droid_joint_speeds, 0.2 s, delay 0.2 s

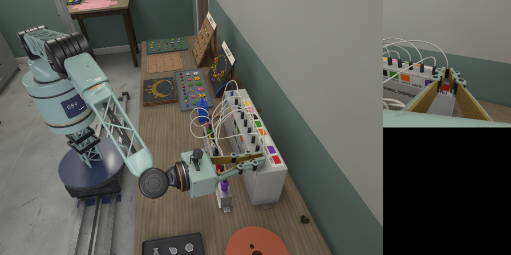R joints 11 73 56 100 69 50, 1222 79 211, 55 83 -10, 83 -55 0, 11. Torso joints 139. Camera 1434 -450 844, -51 55 -66, 77 63 -7

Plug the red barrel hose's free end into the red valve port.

[0.00, 0.01, -0.01, 0.00, 0.00, 0.01, 0.86, 0.000]
